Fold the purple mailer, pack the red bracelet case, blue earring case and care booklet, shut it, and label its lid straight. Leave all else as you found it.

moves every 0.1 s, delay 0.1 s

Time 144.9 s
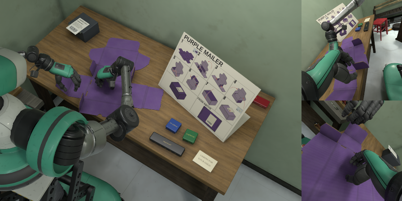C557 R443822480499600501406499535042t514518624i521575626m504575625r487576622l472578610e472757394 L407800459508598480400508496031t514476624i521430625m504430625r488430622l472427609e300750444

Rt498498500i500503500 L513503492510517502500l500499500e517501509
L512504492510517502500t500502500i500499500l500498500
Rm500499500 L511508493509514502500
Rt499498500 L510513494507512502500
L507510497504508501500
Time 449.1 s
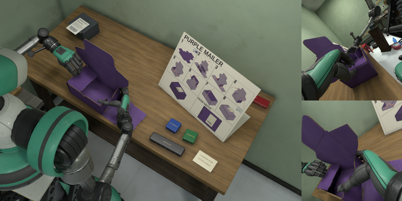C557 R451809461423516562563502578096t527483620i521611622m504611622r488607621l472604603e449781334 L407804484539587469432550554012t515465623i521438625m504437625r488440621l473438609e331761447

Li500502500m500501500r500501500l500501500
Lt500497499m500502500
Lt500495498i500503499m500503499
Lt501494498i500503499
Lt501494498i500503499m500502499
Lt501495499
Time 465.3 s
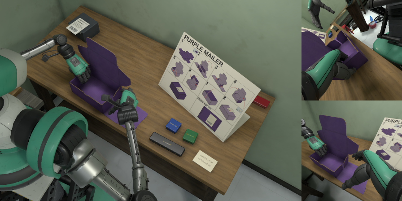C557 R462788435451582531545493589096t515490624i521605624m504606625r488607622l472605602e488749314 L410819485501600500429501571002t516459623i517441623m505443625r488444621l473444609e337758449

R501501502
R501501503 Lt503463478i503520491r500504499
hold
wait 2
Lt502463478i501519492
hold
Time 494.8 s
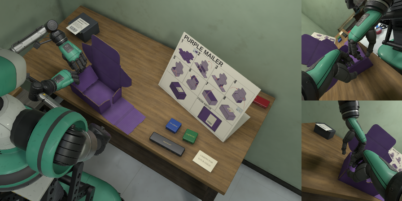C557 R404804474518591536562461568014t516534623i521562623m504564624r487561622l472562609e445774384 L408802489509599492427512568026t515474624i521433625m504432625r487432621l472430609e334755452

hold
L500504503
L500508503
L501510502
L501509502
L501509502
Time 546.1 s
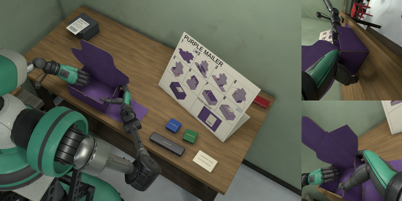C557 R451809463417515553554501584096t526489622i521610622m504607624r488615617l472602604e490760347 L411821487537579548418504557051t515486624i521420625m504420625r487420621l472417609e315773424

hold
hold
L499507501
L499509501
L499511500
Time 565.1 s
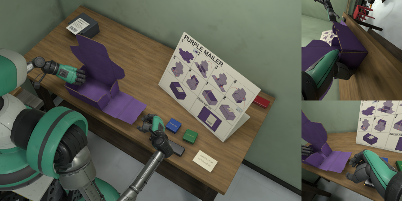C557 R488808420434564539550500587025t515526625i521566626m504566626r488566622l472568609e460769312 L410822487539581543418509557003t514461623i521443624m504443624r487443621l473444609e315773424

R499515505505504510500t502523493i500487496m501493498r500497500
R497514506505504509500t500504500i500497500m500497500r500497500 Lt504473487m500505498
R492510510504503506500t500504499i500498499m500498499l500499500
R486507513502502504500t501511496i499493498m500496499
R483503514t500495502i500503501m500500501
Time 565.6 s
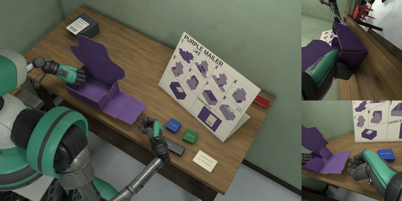C557 R486814423427549548555500583005t515539623i521557624m504560624r488561622l472563609e455774318 L410822487539581543418509557003t514461623i521443624m504443624r487443621l473444609e315773424

R485501513500500500500
R491500508
R497500503m500501500
hold
hold
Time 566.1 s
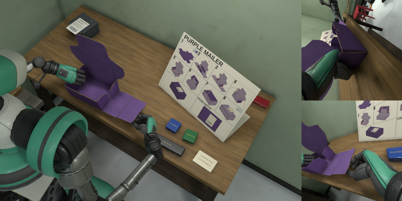C557 R480815428427547549556500583011t515534624i521560625m504560625r488561622l472563609e452775319 L410822487539581543418509557003t514461623i521442624m504442624r487443621l473444609e315773424

R492498506 L501508499501501502500
R483495510 L501508499502501503500
R476494512 L501508499502500504500
R474493512501499498500t500497500i500502500m500503500r500503500l500502500 L501507499502500504500
R474488512503495495500i500503500 L501507499502500504500
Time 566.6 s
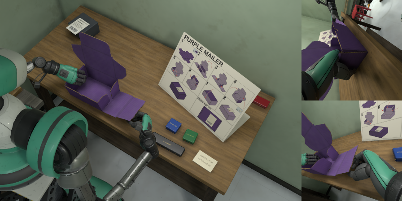C557 R474813431427547549556500583011t515534625i521560625m504560625r488561622l472563609e450775318 L410822487536582545418505557003t514461623i521442624m504442624r487443621l473444609e315773425

R476484510504491491500i500503500l500502500 L501508499502500503500
R477483509505489489500t500497500i500505500m500503500r500503500l500503500 L502507498502500504500
R479486508506488488500 L502507498502501504500
R481488508507487487500t500496500i500506500m500504500r500504500l500504500 L502507498502501504500
R482490507507487487500i501504500m500502500r500502500 L502507498501500504500
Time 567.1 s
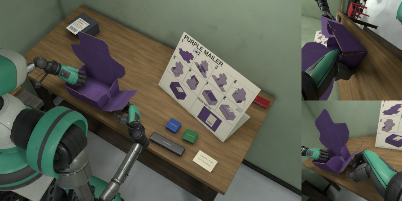C557 R461806436428556542542485590021t515529625i521566625m504565625r488565622l472567609e450775318 L410822487532581548418498557004t515461623i521442624m504443624r488444620l473444609e315773425

R483492508507487487500t500496500i501505500m500504500r500504500l500504500 L502507498501500503500
R484493508506488488500
R490496505504492493500r500502500
hold
Ri500500501
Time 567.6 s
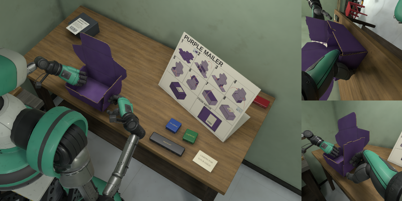C557 R453802439434567534517469594031t515525625i521572625m504569625r488570622l472572609e454776321 L410822487530581550418495557004t515461623i521442624m504443624r488444620l473444609e315773425

hold
R502500499499501501500
R510504491497505505500i500499500
R519508481495509509500t500499500i501500500r500501500l500501500
R523509474493510510500
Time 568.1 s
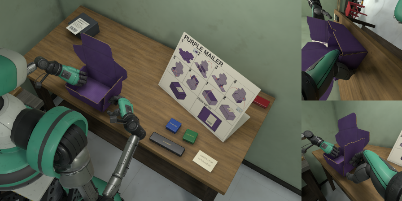C557 R454803437433565535520471593030t515525625i521571626m504570625r488570622l472572609e453775319 L410822487530581550418495557003t515461623i521442624m504443624r488444621l473444609e315773425

R520508472492510509500t500497500i500502500m500502500r500502500l500502500
R509504473491507506500t500497500i500504499m500503500r500503500l500503500 L500507500499500501500
R498500474489503502500t500498500i500502499m500502500r500501500l500502500 Lm501504499r500503499
R493497477488501499500t500496500i500504500m500504500r500504500l500504500
R493495480489501499500t500497500i500502500m500503500r500502500l500503500
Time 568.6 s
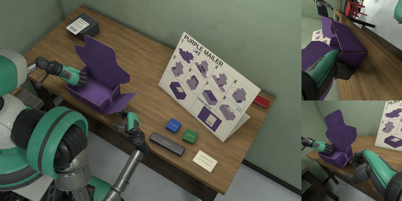C557 R461805422430562535537489592036t515522625i521573625m504572625r488573622l472575609e450769308 L411822486529581550418494557004t514461623i521442624m504442624r487443621l473444609e316773425

R495491487492501500500t500494500i500505500m500506500r500506500l500505500
R496488495495501500500t500498500i500501500m500502500r500502500l500502500
R498485503498501501500t501494500i500505500m500505500r500506500l500505500
R499483508500502502500t501498500i500502500m500502500r500502500l500502500
R500482511501502502500t500494500i500506500m500506500r500506500l500506500
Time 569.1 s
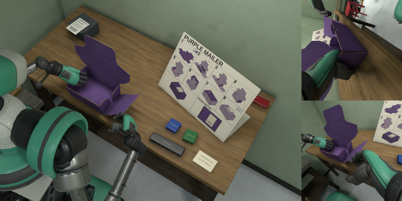C557 R458800416431566529539500592047t515516625i521578625m504578625r488578622l472580609e451764302 L411822486529581550418494557004t514461623i521442624m505442625r487443621l473444609e316773425

R501481511501502502500t500498500i500502500m500502500r500502500l500502500
R501482511501502502500t500493500i500506500m500507500r500506500l500506500
R501482512501502502500t500498500i499502500m500504500r500502500l500501500
R502484513500502503500t500493500i499507500m500509500r500506500l500505499
R504486514500502504500t500498500i500502500m501505500r500502500l501501500
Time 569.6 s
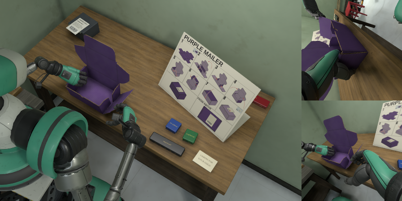C557 R458790421430563533543500590061t515509625i521585625m504585625r488585622l472589609e453766304 L411822487529581550418495557004t514461623i521442624m505442625r487443621l473444609e316773425

R506488515500503505500t500493500i500507500m501510500r500507500l500508497
R507490516500503505500t500497500i500503500m501506500r500503500l500504499
R508493517500503506500t500493500i500507500m500509499r500507500l500506498
R509495518500504507500t500496500i500504500r500504500l500503499
R510495519500504507500t500494500i500506500m500505500r500506500l500505498
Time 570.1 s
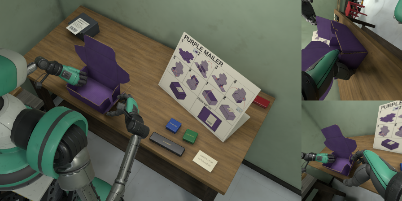C557 R461784429426556536547504588077t515502625i521592625m504596625r487592622l473594607e458769311 L411822486529581550418495557004t514461623i521442624m505442625r487443621l473444609e316773425

R510495519500504507500m500500501r500506499 Lm500505498r501504498
R510496519500504507500t500495500i500505500m500501501r500506499l500504498
R510496519499504507500t500496500r500504500
R510495519499504507500t500495499i500504500m500503500r500504500l499504498
R510495519500504507500i500503500m500503500r500503500
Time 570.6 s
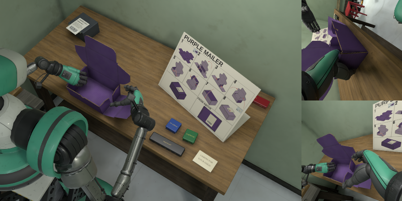C557 R466781439422546542552511585092t515493625i521601625m504601626r487601621l473600605e461773320 L411822486529582550418494557004t514461623i521442624m504442624r488443621l473444609e316773425

R510496519500504507500t500495499i500504499m500505500r500504500l500504498
R510496518500504506500
R506498512500502504500l500502499
hold
R500500501
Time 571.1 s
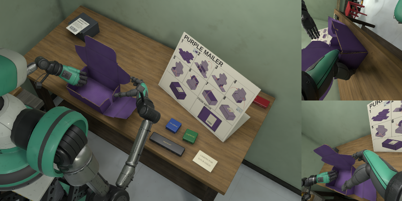C557 R471778448419537546555517582096t515488623i521605624m504606626r487607621l472604602e464775328 L411822486529582550418494557004t514461623i521443624m504442624r488443621l473444609e316773425

hold
hold
Rt500497499i500504498m500502499r500501500
Rt500489495i500513493m500508495r500505498l500502499
Rt499483490i500518489m500515490r500509495l499507495
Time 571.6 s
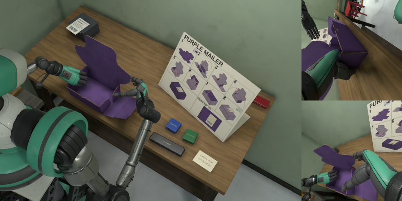C557 R471778448419537546555517582096t515486622i521606624m504608625r487607621l472605602e464775328 L411822486529582550418494557004t514461623i521442624m504442624r488443621l473444609e316773425

Rt503481486i500521484m500515489r500518488l499513489
Rt502487489i500515487m500515489r500518486l498515487
Rt500493493m500510492l499511489
Rt497498497i500503496r500506494
Rt499499499l499504495 Lt506473487
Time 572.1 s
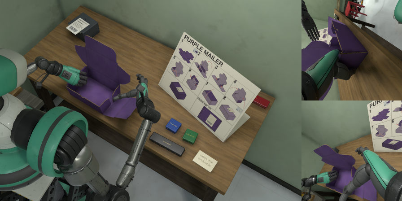C557 R471778448419537546555517582096t516464607i521629608m504629609r487629606l471620590e464775328 L411822486529582550418494557004t514461623i521442624m504442624r488443621l473444609e316773425

R500501502500501501500t500502502i500498502m500498502r500499501l499503496 Lt505476489i499510496m500504498r501503499
R498504507501502504500t501502502i500499502m500499501 L499505500t504482492i499507497m500503499r500502499l499500500
R496507512502503508500i500499502m500498502l500501499 L499504500t504486495i500505499m500501500
R494509515503504510500t500502502i500499501r500496503 L499502500t504489496i500504499r500502499l500499500
R491511516503504510500t500504503i500497502m500498501r500496503l500501500 L499500500t503491497i500503499m500501500
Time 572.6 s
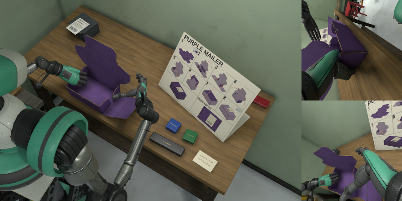C557 R470780451418529549556520581096t515465608i521628609m504628610r487628606l471621589e462776330 L411822486529582550418494557005t514462623i520442624m504442625r487443621l472444609e316773425

R485512518503504508500t500502502i500496503m500497502r500499501 Lt503492498i500503499m500501500r501501500
R481515518503503506500i500498501m500499500r500499501 Lt502493498i500502499
R482520514503502505500t500504502i500497502m500498501 Lt502493498
R486525509t500501500i500499500m500501500 Lt502494498i500502500r500502499
R492530504t500502501i500498502m500499501l500500501 Lm500501500
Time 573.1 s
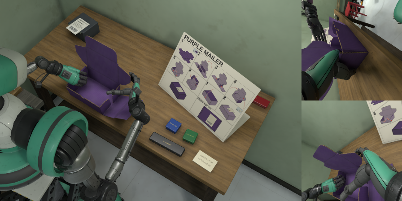C557 R462788460418516555557523579096t515470612i521624612m504626612r487625609l471621588e453780336 L410822486529582550418494557006t515462624i520441624m504441625r488442621l473443609e315773426

R496532501500500500500t500502502i500498502 Lt502495499
R497531499 Lr500501499
R494528500t500498498i500501499e501500500 Lt502494498
R489520501t500497498m500499501e502499498
R484511503t500498499i500501499m500501500r500499501e497500499 Li500503499m500502499
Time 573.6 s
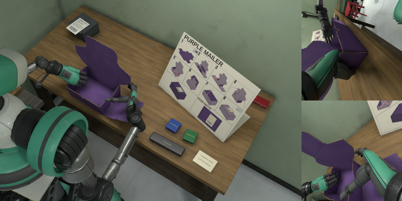C557 R458804460418516555557523579096t515470612i521623613m504625612r487625609l471620589e450781338 L410822486529582550418494557006t515462624i520441625m504441625r488442621l473443609e315773426

R481505504t500502502i500498501m499500500e493501499 Lr500501500
R481503504501500500500t500500501i501500500m500499501e497501498
R485505501505500497500t500501501i500499501e500500496 Lt501494499
R491508499509500493500t500499500i500501500e499500497
R496510499511500492500t500499499e494501501
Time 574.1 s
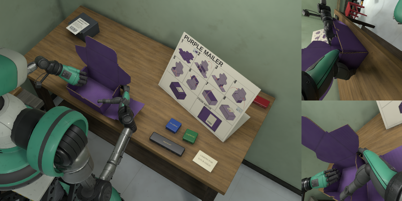C557 R450807462418516555558517580096t515471613i521622613m504624614r487624610l471620589e449781337 L410822486529582550418494557006t515462624i520441625m504441625r488442621l473443609e315773426

R499510499512500492500i500501499e491502505
R500509499508500494500t497500499e493501504
R500507499t493500500
Rt489501500
Rt486500500
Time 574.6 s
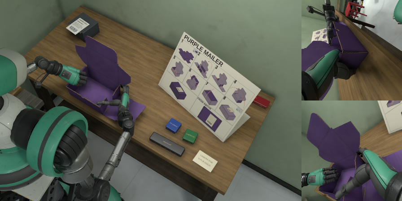C557 R450809462420516558559502581096t528469612i521623612m504624614r487624610l471620589e447781337 L410822486529582550418494557006t514462624i520441625m504441625r488442621l473443609e316773426

Rt484500500
Rt483501500
Rt483503501i500498502m500498502r500498502l501498502
Rt487502501i500499500m500499500
Rt489506503i500497501m500498500r500499501e499501501
Rt489509505i500496502m500497501
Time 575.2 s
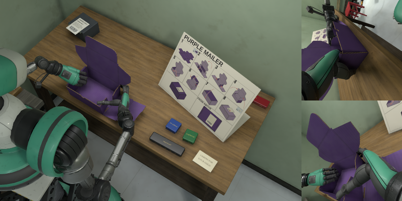C557 R450809462420516558559503581096t526470612i521622613m504623615r487623612l471619590e448781337 L410822486529582550418494557006t514462624i520441625m504441625r488442621l473443609e316773426

R501505499m500498501r500498501l500498502
Rt489505503
Rt489503502i500498501m500499501r500496503l500497503
R500505499t488503501i500498501m500498501
Rt488503502i500497502m500498502
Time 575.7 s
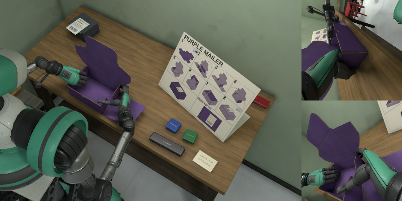C557 R450809462420516557559503581096t528479617i521618615m504620616r487620613l471616593e449781337 L410822486529582550418494557006t514462624i520441625m504441625r488442621l473443609e315773426

R500504499t487503502m500498502
Ri500497502m500498502r500496502l500496503
Rt487503501i500497502m500497501r500496503
R500504498t487503501i500496502m500497501r500496503l500496503
Rt488503501i500496502m500498501r500497502
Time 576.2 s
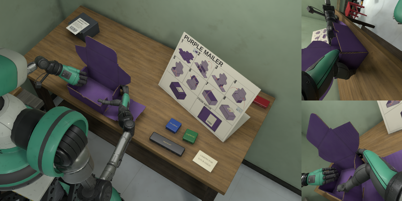C557 R450809462420516558559502581096t528483619i521616617m504617618r488615617l472612597e449781337 L410822486529582550418494557006t514462624i520441625m504441625r488442621l473443609e315773426

Rt488502501i500496502m500498501
Rt488502501i500496502r500498501l500499501
Rt488502501i500496502m500498501l500498501
Ri500496502
Rt488503501i500496502m500498501r500498501l500498501
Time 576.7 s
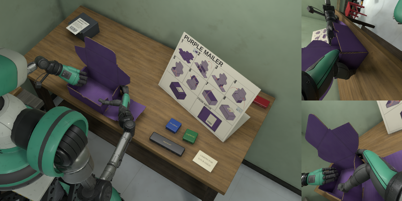C557 R451809461420516557558502581096t527487620i521614619m504613620r488612619l472609599e449781337 L410822486529582550418494557006t514462624i520441625m504441625r488442621l473443609e315773426

Ri500495502m500499501l500499501
Rt488503501i500495502m500499501
Rt489503501i500496502m500499501r500499501l500499501
Ri500496502r500499501
Rt489503501m500498501l500499501
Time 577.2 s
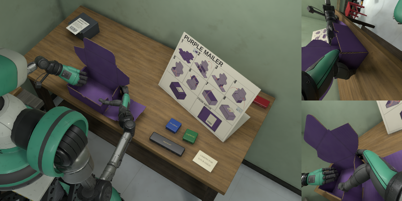C557 R451809461420516558559502581096t527489621i521612620m504611621r488610620l472607600e449781337 L410822486529582550418494557006t514462624i520441625m504441625r488442621l473443609e315773426

Rt489502501m500499501r500499501l500499501
R498504499t489499500i500497502r500499500 Lt501495499i500501500
R497505498t489497499i500498501r500498500l500499501 L499499500499500498500t500498500m500501500r500501500
Rt489496499i499498501m500501500 L498497500499501495500t500501500i500499500m500499500r500499500
R497505498t488496499i499499501 L499496500t500501500i500499500m500499500r500498500l500498500
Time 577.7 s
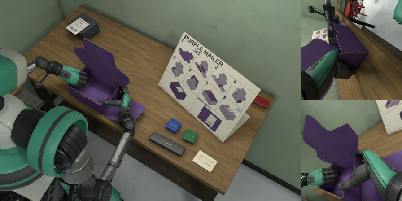C557 R451809461420516558559502581096t527489621i522612620m504610622r488608621l472605602e449781337 L410822486529582549418495557006t514463625i520441625m504441625r488442621l473443609e315773425

R497505497t488496499 L500497500500500497500t500499500i500501500m500501500r500501500l500501500
Rt488496499m500501500 L500498500t500499500i500501500m500500499r500501500l500499500
Rr500501500 L500499500501500499500t500501499i500499499m500498499r500498500l500498500
Rt487497499i500498501 L500498500t500509499i500491500m500492500r500494499l501492500
Lt500504499i500496500m500499500r500497500l500495500
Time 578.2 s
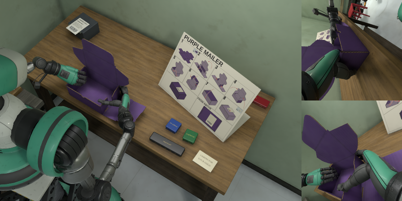C557 R450810461420516558559502581096t528485621i521614620m504611622r488608621l472605602e449781336 L410820486534580549418499558010t515465625i520440625m504440625r488441621l473441609e314773424

Lt500507500i500492500m500496500r500494501l499492500
Rr500499500 L500499501501500500500i501494499m500497500r500495501
Lt500509500i501491500m500490500r500490500l500490500
L500499500t500503500i500498500m500494500r500496500l500496500
Rr500501500 L500499500500500499500t501507500i500496500m500491499r500493500l500493500
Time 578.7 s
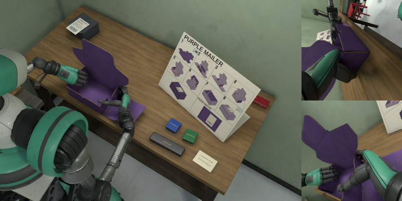C557 R450810461420516558559502581096t528484620i522614620m504612622r488609621l472605602e449781336 L410820486534580550418499558030t514474624i521427625m504430625r488431622l473429609e314773424

Lt501504500i500498500m500497500r500497500l500496500
L499499500t500509500i500492500m500494500r500492500l500492500
Rr500499500 L500499500501500500500t500506500i500493500m500497500
Li500494500m500498500
hold
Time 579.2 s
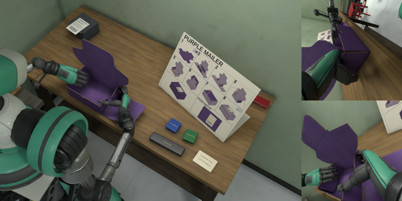C557 R450810461420516558559502581096t528484620i522614620m504612622r488609621l472605602e449781336 L410819486535579551418499558049t515484624i521418625m504421625r488421622l473419610e313773424

L500500500
hold
Li500502500
Li500503500
Rt487500500i499497501
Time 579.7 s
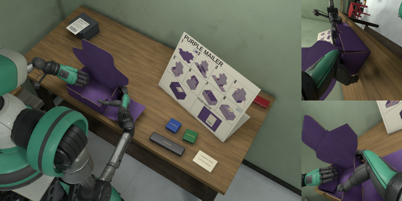C557 R450810461420516558559502581096t528484620i522614620m504612622r488609620l472605602e449781336 L410819486535579551418499558052t515485624i521416625m504421625r488420622l473418609e313773424

R499505499t487504501i499495502m500499500 Li500503500
Rt487508502i499493502m500497500r500499500
Rt487508502
R499504499t487506502i499494502m500498501l500499501 Li500503500
hold
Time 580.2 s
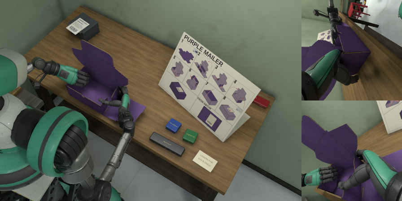C557 R450810461420516558559502581096t528491622i522610621m504609622r488608621l472605602e449781336 L410819486535579551418499558051t515486624i521418625m504421625r488420622l473418609e313773424

Ri499496502 Li500503501
R499504499r500501500 Li500502501
Rt488499500i499497501
Rt488498500i499498501
Rt487496499i499499500 L500501501
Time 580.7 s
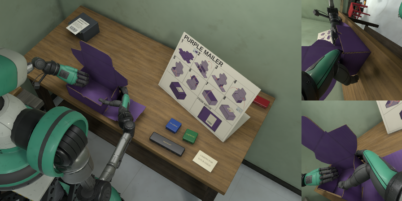C557 R450810461420516558559502581096t528491622i522609622m504608623r488609620l472603603e448781336 L410819486535579551418499558050t515486624i521419626m504421625r488420622l473418609e313773424

Rt487496499m500501500 L499504500
Rt487496499i500499500 L498507499501499499500i500501499
L498509499i500500499
Rt488497499i500500501 L498509499501499499500
L499511499501500500500
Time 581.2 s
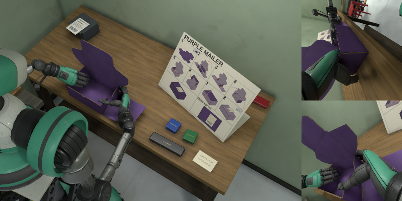C557 R450810461420516558559502581096t528487622i522610621m504609623r488609620l472603603e449781336 L410821486535578552418499557050t515486624i521420625m504421625r488420622l473418609e313773423

L499513499i500499500
L498514500
L498515500502501499500
L497515501i500501500
L497514501i500502500
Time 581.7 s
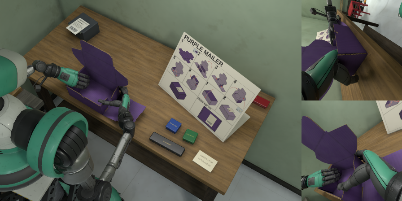C557 R450810461420516558559502581096t528486621i522612621m504609623r488609620l472603603e449781336 L410822485534579551417499556051t515486624i521419625m504421625r488420622l473418609e313773423

hold
hold
hold
L497509501
Rm500501500 L497505501502501498500
L498501502502501498500
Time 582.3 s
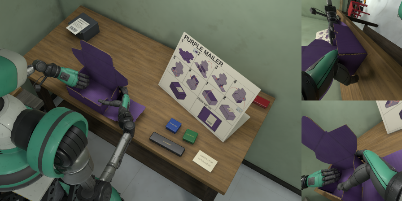C557 R450810461420516558559502581096t528486621i522612621m504609623r488609620l472603603e449781336 L410822485533580551417498556050t515486624i521421625m504421625r488420622l473418609e313773423

L498496502502501498500
L498493501
L499492501501501499500
L500494501500501499500
hold
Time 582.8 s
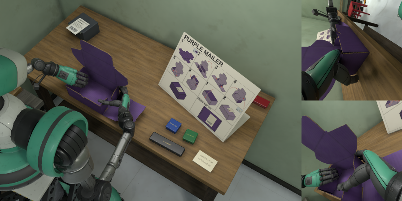C557 R450810461420516558559502581096t528485621i522612621m504610623r488609620l472603603e449781336 L409819485534579551418498557050t515486624i521420625m504421625r488420622l473418609e312773423

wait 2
Li500501500
Lt500497500i500500501m500502500r500503500l500501500
Li500502500m500501500r500506500l500505500
L500500500499500501500t500493500i500504500m500501500
L500501500498500501500t501490499i500506499m500502500
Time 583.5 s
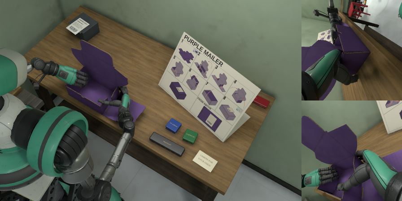C557 R450810461420516558559502581096t528485621i522612622m504610623r488609620l472603603e449781336 L409819485534579551418499557047t515483624i521421626m504422625r488424622l473422609e312773423

L501501501498500501500t500494499i500504499m500501500
L501501501498500501500t500494499i500504500m500501500
L500500501498500502500t499500500i500501500
Lt500498500i500502500
L500500500499500501500t500502500i500500499
